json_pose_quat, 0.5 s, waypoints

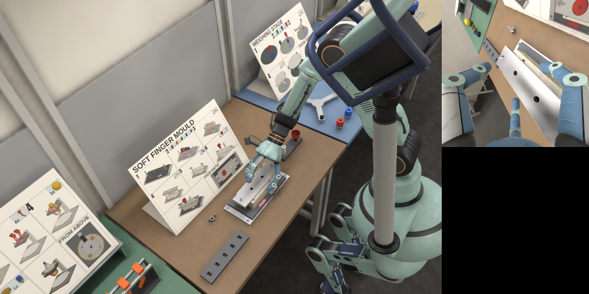R 331 239 87, 1 79 -62, 2 -62 -79, 92, tips 0 -54 146, 47 27 147, -47 28 147. Base. Camera -185 866 1146, 50 -47 -73, -77 -63 -12
{"arm": {"position": [0.331, 0.239, 0.087], "rotation": [0.438, -0.899, -0.005, -0.008], "gripper": 0.092, "thumb": [0.000, -0.054, 0.146], "index": [0.047, 0.027, 0.147], "middle": [-0.047, 0.028, 0.147]}, "base": [0.000, 0.000, 0.000]}

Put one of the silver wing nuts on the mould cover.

{"arm": {"position": [0.347, 0.191, 0.124], "rotation": [0.441, -0.896, 0.030, -0.026], "gripper": 0.068, "thumb": [0.000, -0.041, 0.146], "index": [0.035, 0.020, 0.147], "middle": [-0.036, 0.020, 0.147]}}
